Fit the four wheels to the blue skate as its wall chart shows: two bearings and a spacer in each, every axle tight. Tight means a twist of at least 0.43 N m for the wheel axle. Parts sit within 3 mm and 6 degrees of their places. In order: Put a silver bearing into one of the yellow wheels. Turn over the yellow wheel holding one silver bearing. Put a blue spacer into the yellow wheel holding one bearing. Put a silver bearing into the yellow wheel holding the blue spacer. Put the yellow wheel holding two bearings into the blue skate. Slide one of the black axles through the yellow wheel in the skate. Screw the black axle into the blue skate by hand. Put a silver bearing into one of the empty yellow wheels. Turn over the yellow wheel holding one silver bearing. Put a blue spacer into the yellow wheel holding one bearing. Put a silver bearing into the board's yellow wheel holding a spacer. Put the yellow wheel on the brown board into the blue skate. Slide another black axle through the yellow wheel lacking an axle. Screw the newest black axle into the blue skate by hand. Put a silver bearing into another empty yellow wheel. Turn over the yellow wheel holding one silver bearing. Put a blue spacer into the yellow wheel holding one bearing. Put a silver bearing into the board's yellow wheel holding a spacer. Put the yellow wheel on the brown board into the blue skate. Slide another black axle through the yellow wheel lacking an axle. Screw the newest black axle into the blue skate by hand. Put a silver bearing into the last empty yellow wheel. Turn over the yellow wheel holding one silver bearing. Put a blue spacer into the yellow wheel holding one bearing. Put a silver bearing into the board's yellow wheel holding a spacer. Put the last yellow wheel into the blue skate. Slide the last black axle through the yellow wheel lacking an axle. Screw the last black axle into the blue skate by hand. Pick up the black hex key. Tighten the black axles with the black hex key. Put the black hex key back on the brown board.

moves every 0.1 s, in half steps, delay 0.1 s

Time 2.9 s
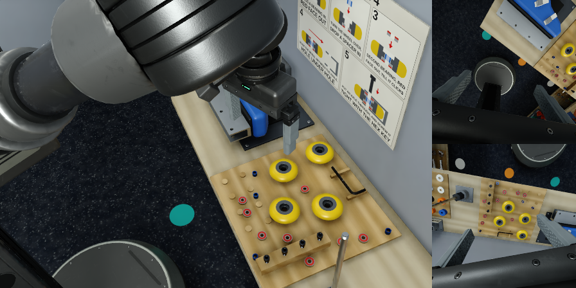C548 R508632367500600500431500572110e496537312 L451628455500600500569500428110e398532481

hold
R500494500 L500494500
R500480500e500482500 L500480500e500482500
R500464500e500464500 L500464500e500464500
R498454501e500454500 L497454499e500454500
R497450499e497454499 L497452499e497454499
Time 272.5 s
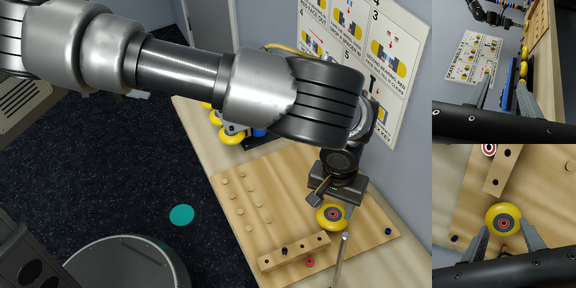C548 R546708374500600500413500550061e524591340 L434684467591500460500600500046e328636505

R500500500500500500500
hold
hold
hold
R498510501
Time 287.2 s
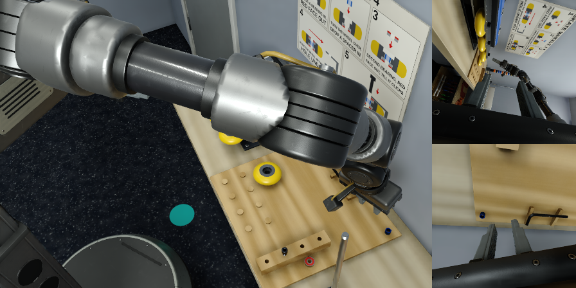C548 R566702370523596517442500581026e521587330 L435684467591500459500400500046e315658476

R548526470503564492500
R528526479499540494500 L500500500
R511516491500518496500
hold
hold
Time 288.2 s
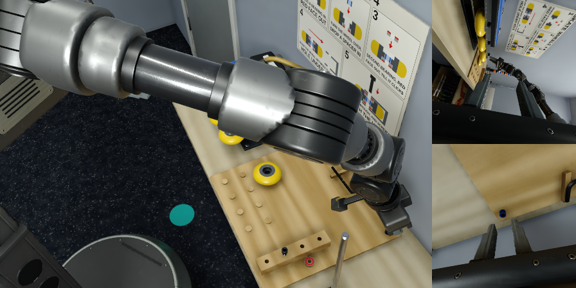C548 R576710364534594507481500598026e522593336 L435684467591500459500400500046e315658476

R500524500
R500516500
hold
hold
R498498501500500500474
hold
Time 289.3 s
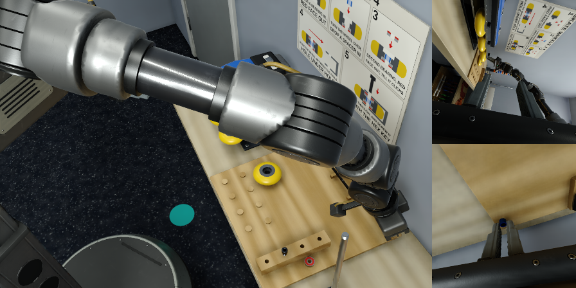C548 R575715364534594507480500598011e522598339 L435684467591500459500400500046e315658476

hold
R494484505
R484466514498498501500
R462460528500494500500
R437464546500488500500
R421478559500484500500
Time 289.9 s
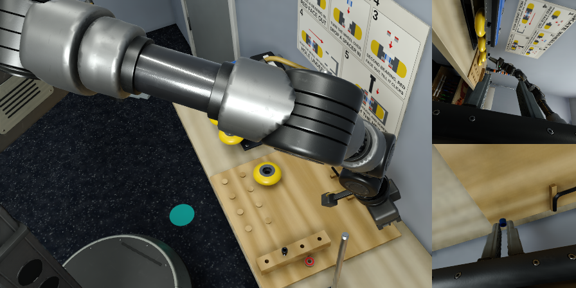C548 R569708368534594508477500597011e522593336 L435684467591500459500400500046e315658476

R410492569501482502500
R405502571501480502500
R405502571500480500500e507506521
R403500572500482500500e509512529
R405498573500482500500
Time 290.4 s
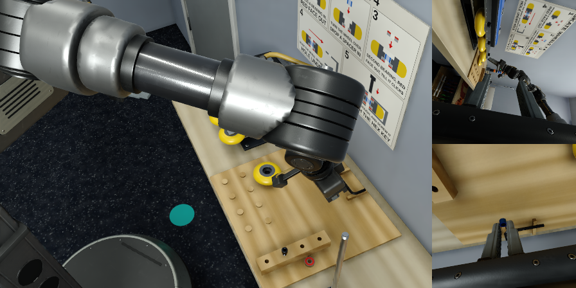C548 R544706387532594514460500592011e523591336 L435684467591500459500400500046e315658476

R405502571498480501500
R406502570500482500500
R411500566501482502500
R424500556501484502500
R445500540500488500500
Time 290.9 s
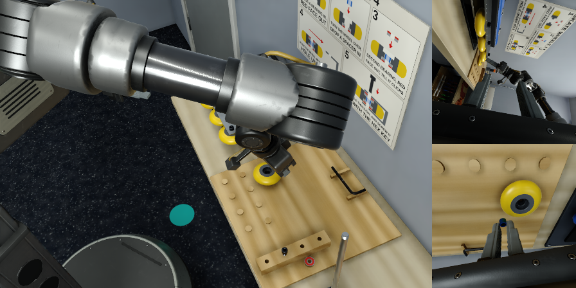C548 R519706405528594519445500584011e524599346 L435684467591500459500400500046e315658476

R465500524500492500500e502510530
R483500512
hold
hold
hold
hold
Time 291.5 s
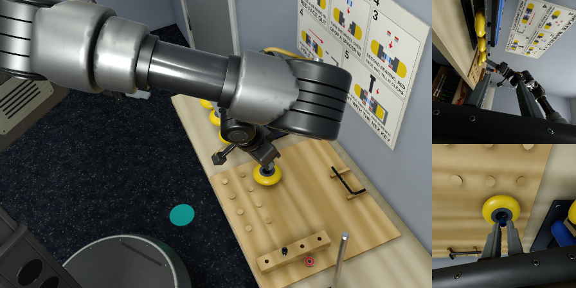C548 R513706410527594520441500581011e524602352 L435684467591500459500400500046e315658476

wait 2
R500506500
R500510500
R499514498
R499516498
R500512500
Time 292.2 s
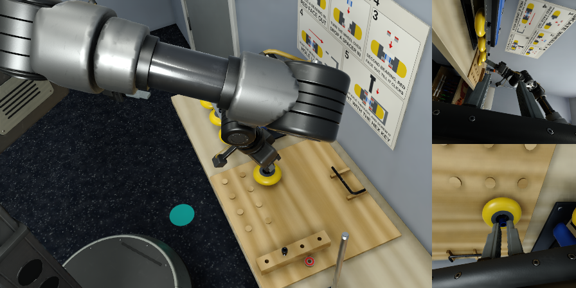C548 R513709409527594520441500581011e524603353 L435684467591500459500400500046e315658476

R500506500
R500504500
hold
hold
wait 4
R500500500500494500500
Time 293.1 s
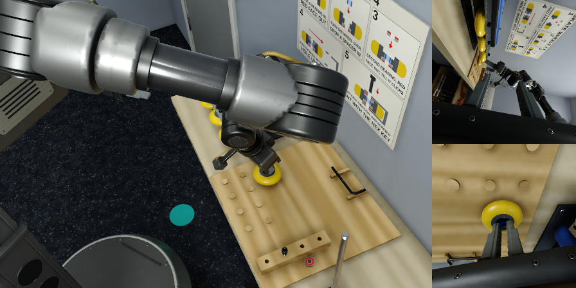C548 R513710410527594520441500581011e524604353 L435684467591500459500400500046e315658476

R500500500500488500500
hold
hold
hold
hold
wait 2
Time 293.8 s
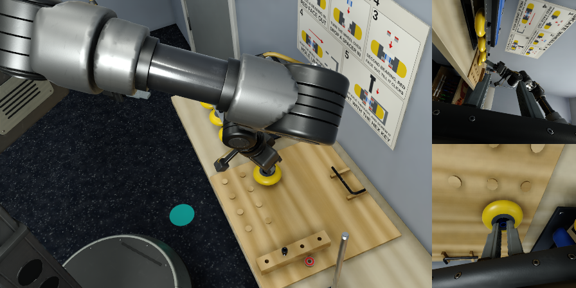C548 R513710410526594521437500578011e524603352 L435684467591500459500400500046e315658476

hold
R501500502500494500500
R499498503500488500500
hold
R500500500
hold
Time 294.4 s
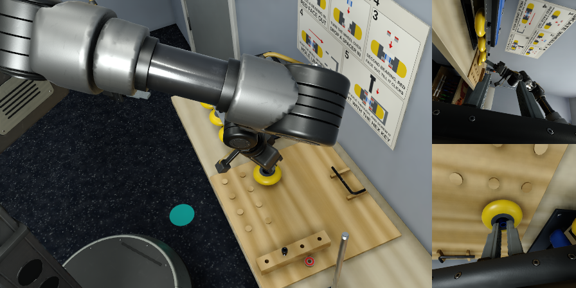C548 R513710410525594523433500574011e524603351 L435684467591500459500400500046e315658476

hold
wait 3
R497500499500494500500
R495500498500488500500
hold
hold
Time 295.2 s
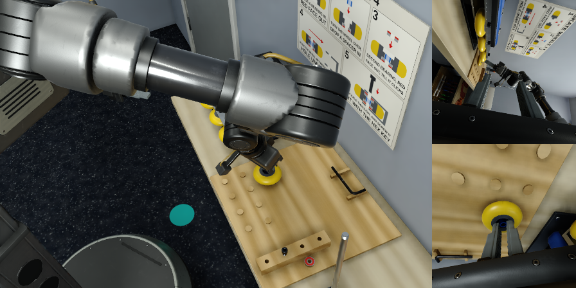C548 R512710410524594524429500571011e523603351 L435684467591500459500400500046e315658476

hold
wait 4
R500500500500494500500
R500500500500488500500
hold
hold
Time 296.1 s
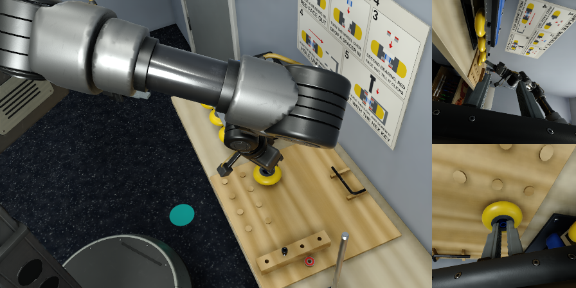C548 R512710410523594525426500568011e523602350 L435684467591500459500400500046e315658476

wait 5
R500498500500500500514
R500500500500500500511
R500500500
hold
hold
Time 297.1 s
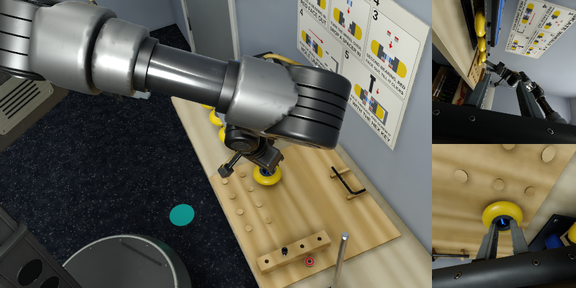C548 R512710409523594525426500567022e523602350 L435684467591500459500400500046e315658476

hold
R500500500484498514500
R500498500470498526500
R503496501466500531500
R502496499467502528484
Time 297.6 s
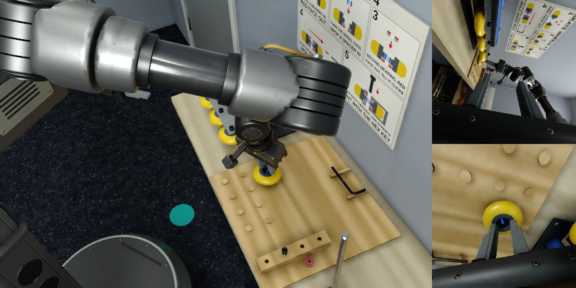C548 R512710409511599513425500566022e525601355 L435684467591500459500400500046e315658476

R501496497480502518500
R499498498492500506500
hold
hold
R500502500
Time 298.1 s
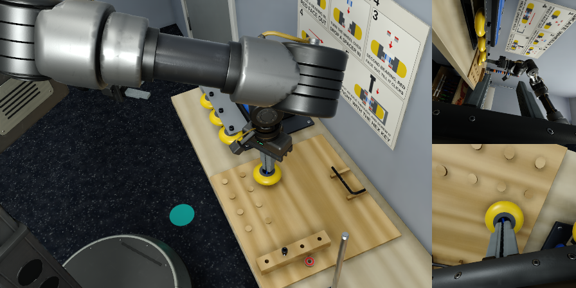C548 R513710409500600500425500567002e525601363 L435684467591500459500400500046e315658476

R500504500
R500506500
R500506500
Re501496506
R497500499
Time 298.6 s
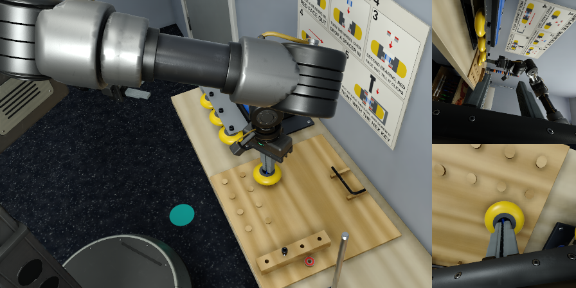C548 R513711409500600500425500566002e525602363 L435684467591500459500400500046e315658476

R496500500
R494500496
R494500496
R492500497
R493500499
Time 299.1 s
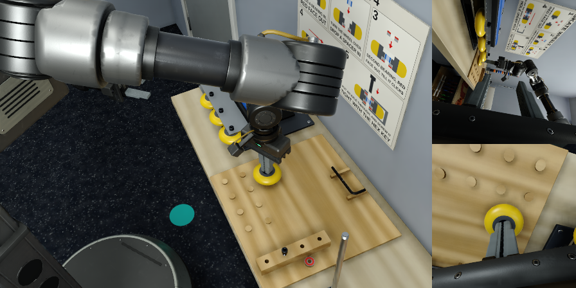C548 R511711409500600500425500566002e525601364 L435684467591500459500400500046e315658476

R495500498
hold
R497500499
hold
hold
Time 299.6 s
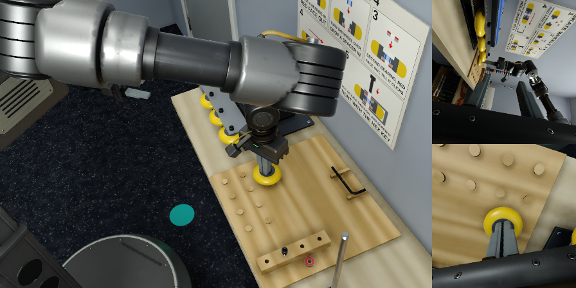C548 R510711408500600500425500567002e525602363 L435684467591500459500400500046e315658476

hold
R500496500
R500494500500500500522
hold
hold
hold
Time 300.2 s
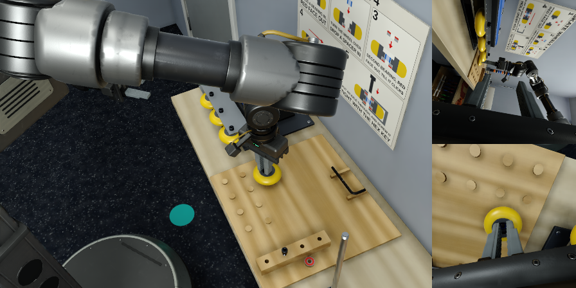C548 R510710408500600500425500567018e525601363 L435684467591500459500400500046e315658476

hold
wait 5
R500484496500494500500
R502472490502482499512
R507472477502456499500
R511482465502432499500
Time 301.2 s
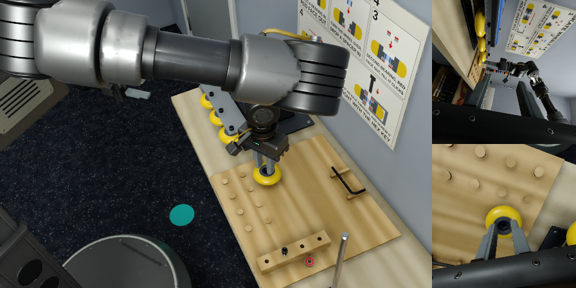C548 R510707407500600500421500562030e526599361 L435684467591500459500400500046e315658476

R514492457504416498500
R516498451504408500500
R515500450504404500500e498476455
R515500450504402500500
R516498451504402500500
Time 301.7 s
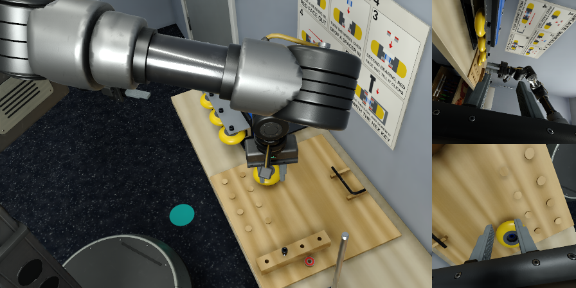C548 R514705395499600504401500488036e526593349 L435684467591500459500400500046e315658476

R516498451503402501500
R515500450503402503500
R515500450503402503500
R515500450502404504500
R515500450502402504500
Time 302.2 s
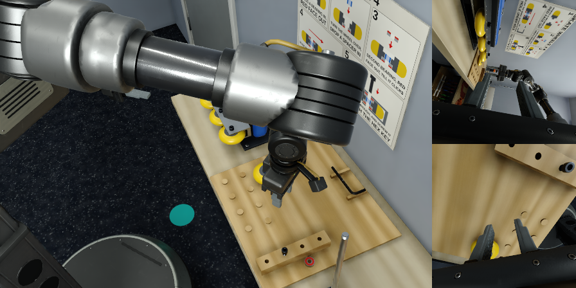C548 R518705382494600504450500414036e524588339 L435684467591500459500400500046e315658476

R516500451500402504500
R515500450500402504500e500490496
R516500451499404503500
R516498451499402503500
R515500450497404503500
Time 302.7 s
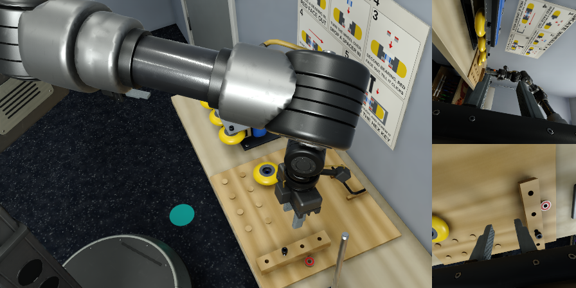C548 R523705368490599496539500408036e523586335 L435684467591500459500400500046e315658476

R515500450497404503500
R516500451496402502500
R514500452496404502500
R514504452496404500500
R512508458496412500500
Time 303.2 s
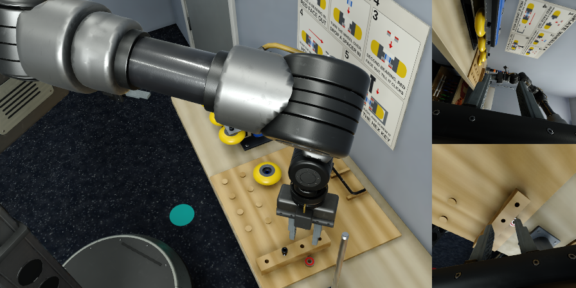C548 R527705355496599485597500475036e522585332 L435684467591500459500400500046e315658476

R508512470498434501500
R505514482498458501500
R502510490499480498500
hold
R500498500500500500500
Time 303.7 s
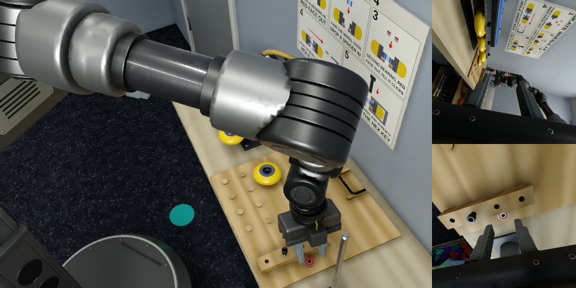C548 R529708348505598483596500528036e521585329 L435684467591500459500400500046e315658476

hold
hold
R498512501
R500522500
R500530500
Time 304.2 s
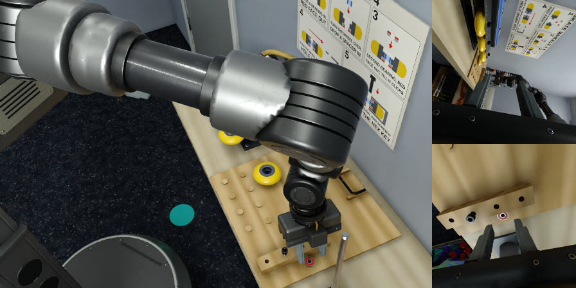C548 R529709348505598483596500528036e521585330 L435684467591500459500400500046e315658476

R501534502
R500526500
R500514500
R499506498
R498502501
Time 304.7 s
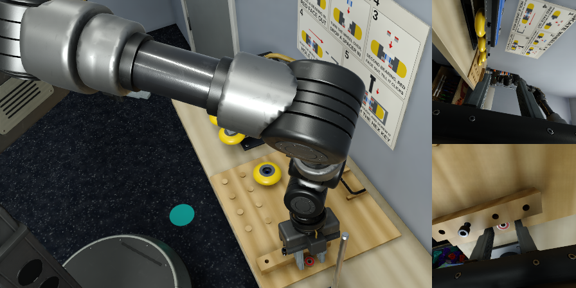C548 R529716348505598483596500528036e522590335 L435684467591500459500400500046e315658476

hold
R500500500500500500464
R500500500
hold
hold
